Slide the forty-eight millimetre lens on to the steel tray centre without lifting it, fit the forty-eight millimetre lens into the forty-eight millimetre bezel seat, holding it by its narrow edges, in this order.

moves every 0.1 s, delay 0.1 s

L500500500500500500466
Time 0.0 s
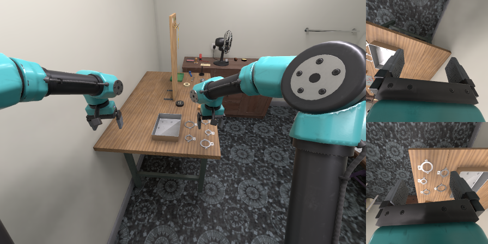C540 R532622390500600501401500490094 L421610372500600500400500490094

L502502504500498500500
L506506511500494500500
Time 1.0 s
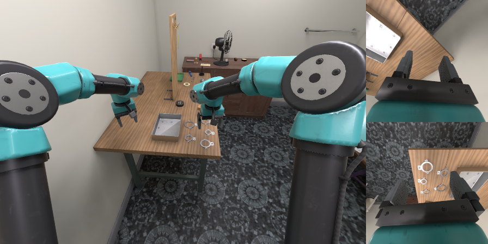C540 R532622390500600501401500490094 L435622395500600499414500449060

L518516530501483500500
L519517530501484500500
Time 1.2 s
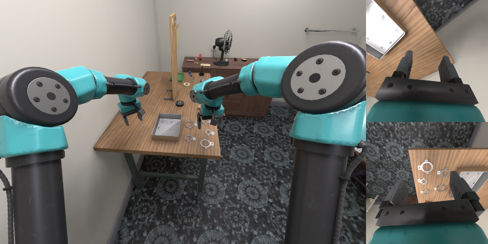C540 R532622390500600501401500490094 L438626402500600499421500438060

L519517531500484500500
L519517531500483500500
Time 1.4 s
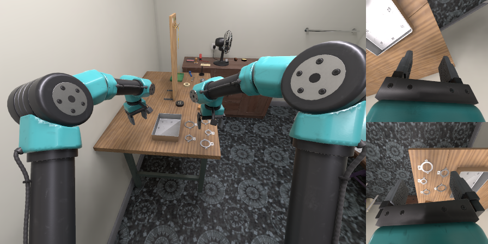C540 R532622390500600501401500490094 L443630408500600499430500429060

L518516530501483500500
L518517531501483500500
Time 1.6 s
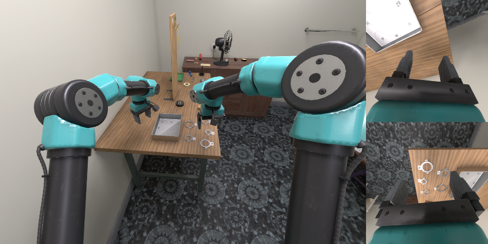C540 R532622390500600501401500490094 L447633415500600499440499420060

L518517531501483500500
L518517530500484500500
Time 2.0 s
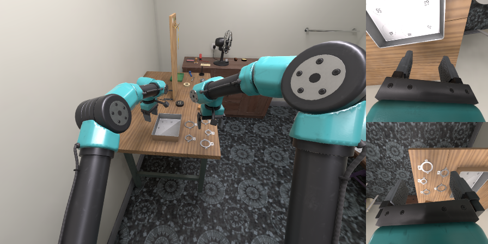C540 R532622390500600501401500490094 L455641429500600499462499407060

L515522525501484500500
L513523521501486500500
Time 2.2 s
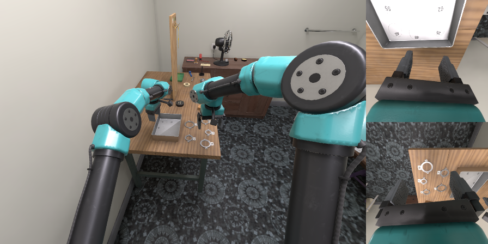C540 R532622390500600501401500490094 L458645435500600500474500403060

L508521514500489500500
L505519508500491500500
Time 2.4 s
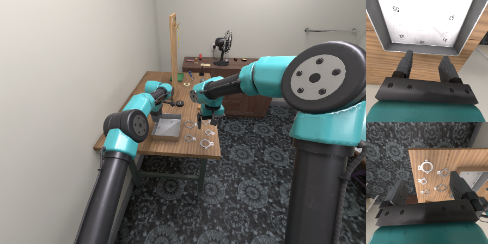C540 R532622390500600501401500490094 L461650439500600500484500401060

L502514504501494500500
L501508502501497500500
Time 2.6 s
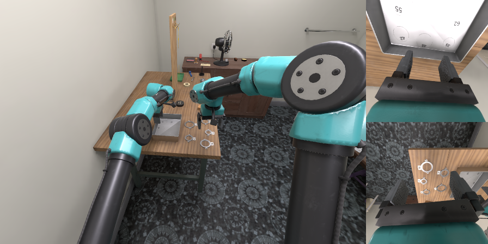C540 R532622390500600501401500490094 L462655440500600500491500400060

L500504500500498500500
hold
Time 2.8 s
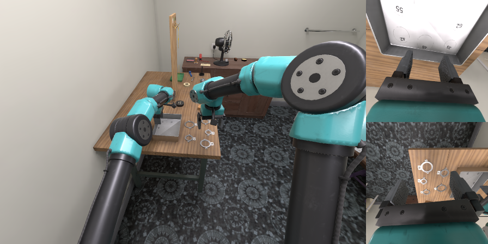C540 R532622390500600501401500490094 L462656440500600500492500400060

hold
L500501501
L500508502
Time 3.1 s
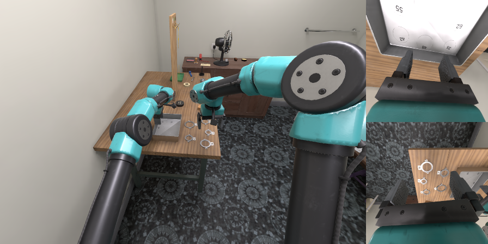C540 R532622390500600501401500490094 L462656440500600500493500400060

L501518503
L501528504500501500500
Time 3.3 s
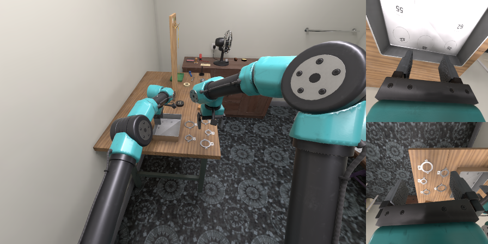C540 R532622390500600501401500490094 L462657441500600500493500400060

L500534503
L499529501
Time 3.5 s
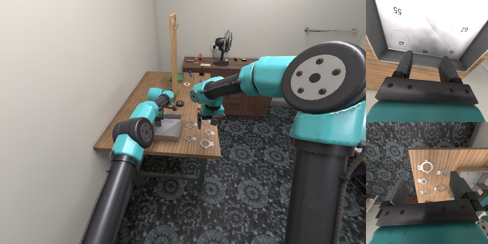C540 R532622390500600501401500490094 L462663442500600500492500400060

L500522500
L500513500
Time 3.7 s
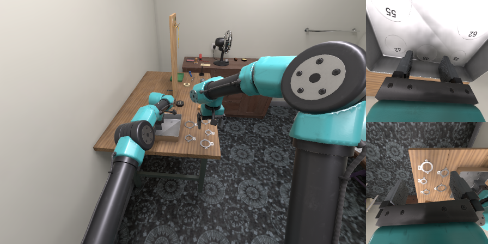C540 R532622390500600501401500490094 L462670442500600500492500400060

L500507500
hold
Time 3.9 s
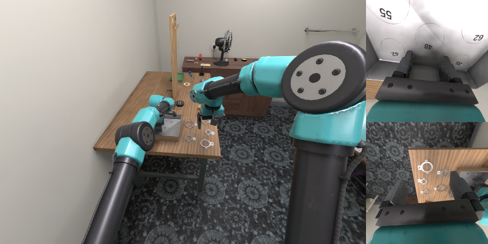C540 R532622390500600501401500490094 L462673442500600500492500400060

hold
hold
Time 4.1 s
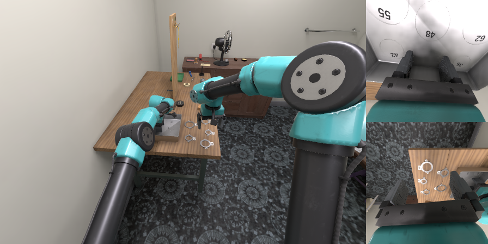C540 R532622390500600501401500490094 L462674442500600500492500400060

R500500500500500500466 L501489500
R499500501 L500477500
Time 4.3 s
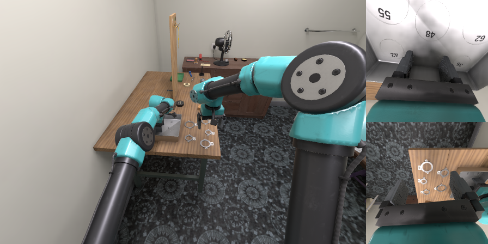C540 R532622390500600501401500490094 L462673442500600500492500400060

R496502503 L500465500
R492504508 L499458500
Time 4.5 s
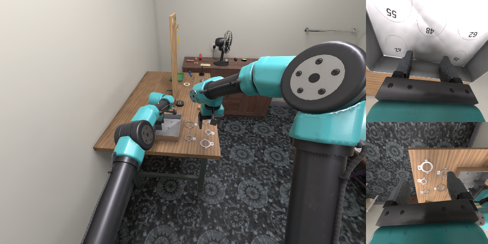C540 R532622390500600501401500490078 L462667442500600500492500400060

R485507514 L495455498
R478511521 L489457494
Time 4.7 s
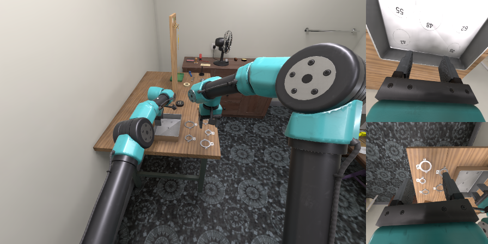C540 R530624392500600501401500490061 L461657442500600500492500400060

R471514527501501500500 L477467487
R466516532 L466477481
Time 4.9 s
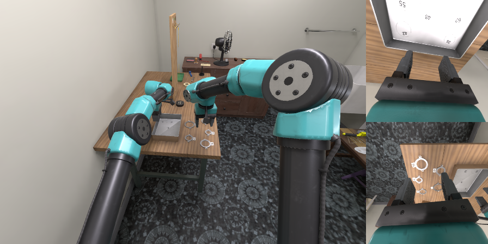C540 R524626398500600501401500490060 L458648440500600501492501400060

R464517533 L460487478
R464517534501501500500 L459491477
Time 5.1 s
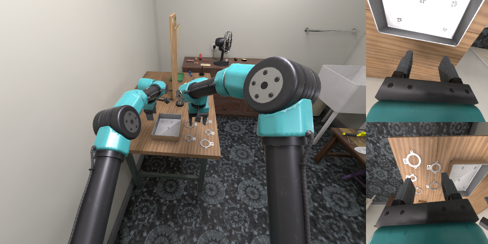C540 R517630405500600501400500491060 L450644435500600500492500400060

R463517534 L457492477
R465517534 L458492477
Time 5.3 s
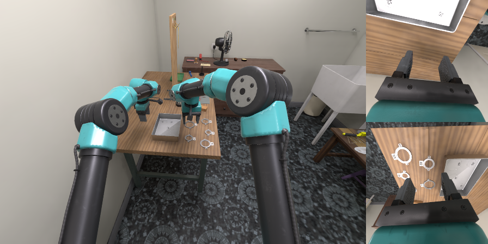C540 R508633412500600501400501491060 L441643430500600501492501400060

R465518534 L458492477
R465517533501501501500 L459492478
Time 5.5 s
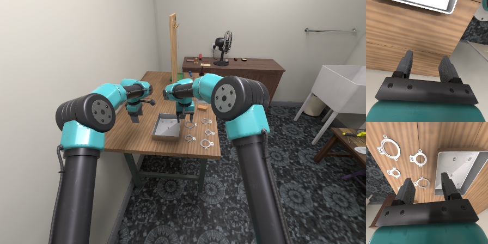C540 R501637419500600501400501492060 L432641425500600501492501400060

R463519534 L459493478
R465520533502501500500 L462493479
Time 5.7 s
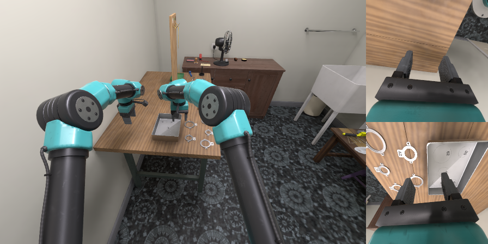C540 R493641427500600502400500492060 L422639420500600501492501400060

R471522528 L468494482
R476524524 L473495485
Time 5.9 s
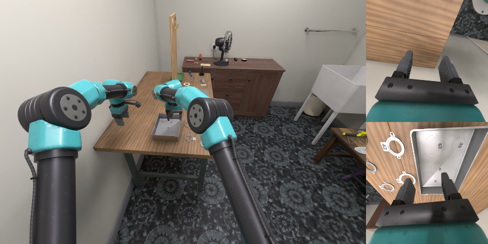C540 R485646434500600503400500493060 L414638415500600501492501400060

R484523516 L482497490
R490521509 L487498493
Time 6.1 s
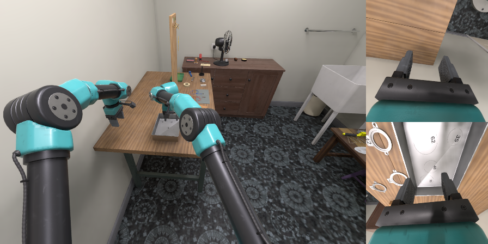C540 R480651438500600503400500493060 L409637412500600501492501400060

R497514504 L495498497
R499509502
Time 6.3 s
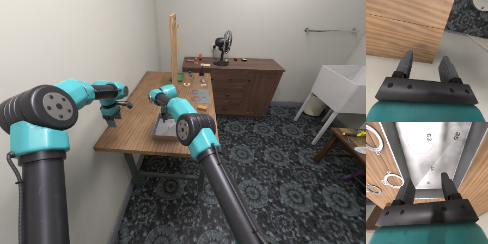C540 R479655439500600503400500493060 L407636411500600500492500400060

hold
hold
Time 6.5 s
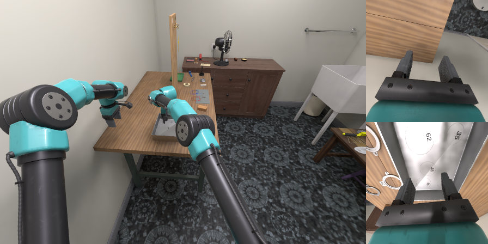C540 R479656440500600503400500493060 L407636411500600500492500400060

L500500500
hold
R500501500
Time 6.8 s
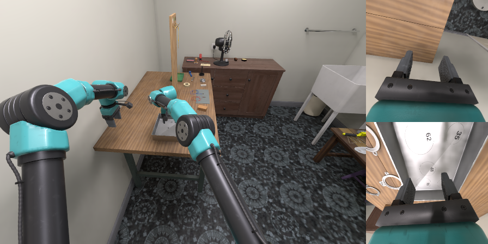C540 R479656440500600503400500493060 L407636411500600500492500400060

R500508499
R500517498
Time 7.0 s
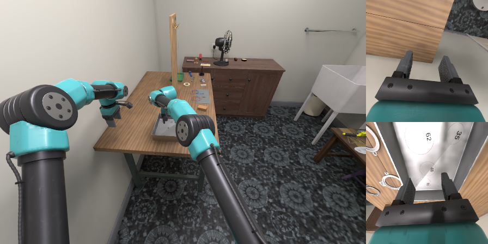C540 R479657440500600503400500493060 L407636411500600500492500400060

R500526498
R500531499
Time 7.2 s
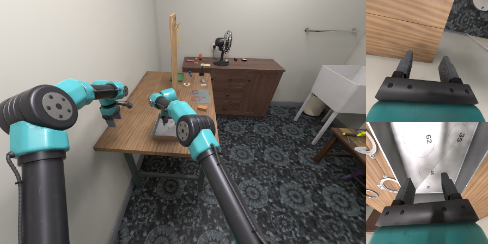C540 R479661439500600503400500493060 L407636411500600500492500400060

R500527500500499500500
R500520500
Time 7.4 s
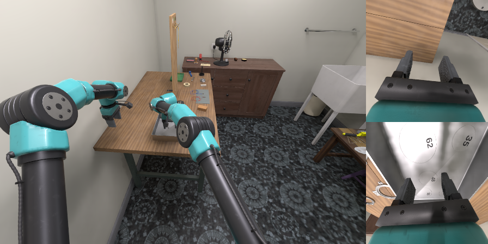C540 R479668439500600503400500493060 L407636411500600500492500400060

R500511500
R500506500
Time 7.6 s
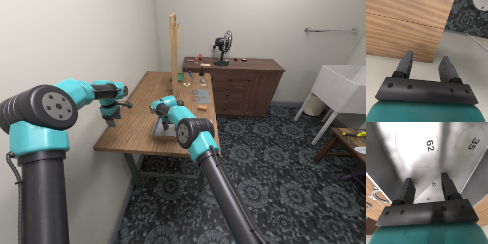C540 R479672439500600503400500492060 L407636411500600500492500400060

R500501500
hold
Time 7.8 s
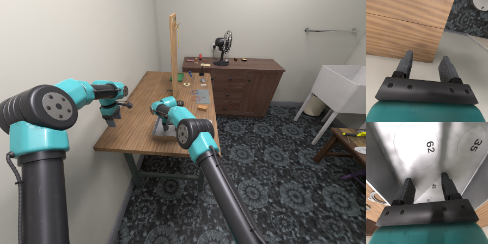C540 R479673439500600503400500492060 L407636411500600500492500400060

hold
R500500500
R500500500500500500496
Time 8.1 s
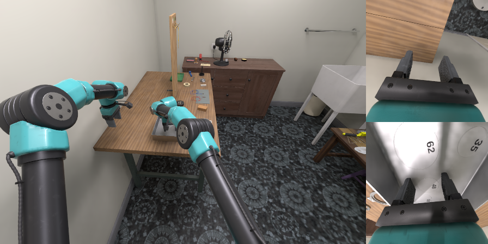C540 R479673439500600503400500492060 L407636411500600500492500400060

hold
R500500500500500500496
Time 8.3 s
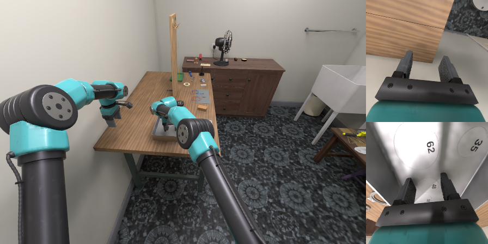C540 R479673439500600503400500492056 L407636411500600500492500400060

hold
R500500500500500500496
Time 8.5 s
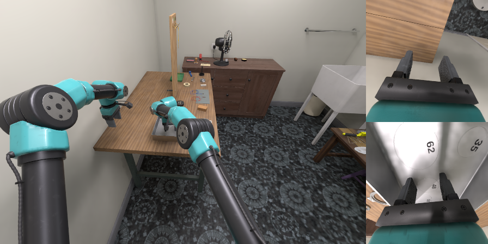C540 R479673439500600503400500492053 L407636411500600500492500400060

hold
R500500500500500500496
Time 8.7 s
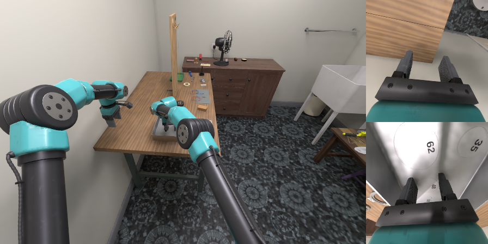C540 R479673439500600503400500492049 L407636411500600500492500400060

hold
R500500500500500500496
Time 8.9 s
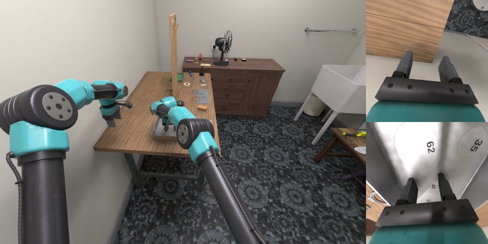C540 R479673439500600503400500492047 L407636411500600500492500400060

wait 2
R499501500
R498501499
R496502497
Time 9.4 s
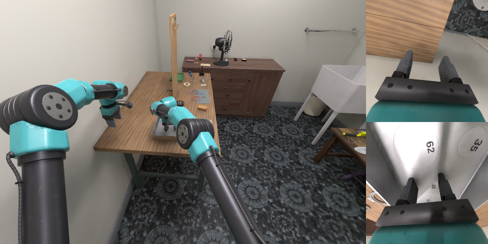C540 R479673439500600503400500492047 L407636411500600500492500400060

R494502496
R493502496
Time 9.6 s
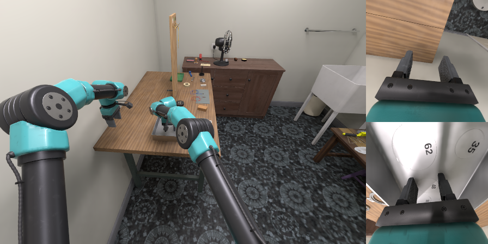C540 R478673439500600503400500492047 L407636411500600500492500400060

R493501496
hold
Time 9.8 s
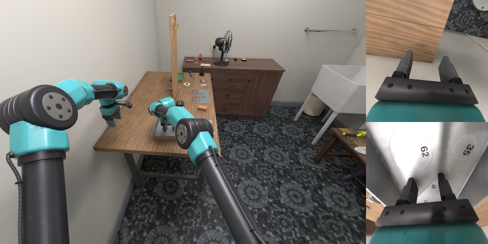C540 R476673438500600503400500492047 L407636411500600500492500400060

R498501498500500500510
R500501499500500500505
